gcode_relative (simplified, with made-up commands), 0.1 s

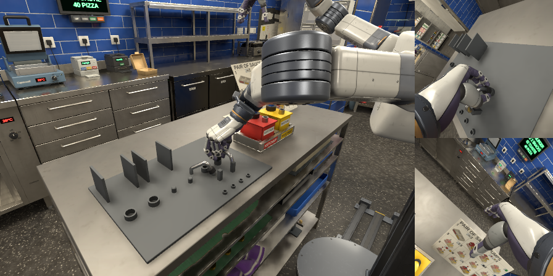R 623 -125 445, 0 0 -100, 100 0 0, 96, tips 15 -12 123, 21 106 124, 4 106 125, -13 107 122, -28 104 102. L 519 305 43, 0 -1 -100, -67 -74 0, 13, tips 15 -32 124, 25 -60 125, 5 -60 125, -10 -40 59, -21 -40 53. Base. Camera 199 843 421, 50 -74 -45, -83 -56 0

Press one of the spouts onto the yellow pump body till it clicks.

T2 G91 G1 X-1.0 Y-3.5 Z19.6 A0.0 B0.0 C0.0 S0.0
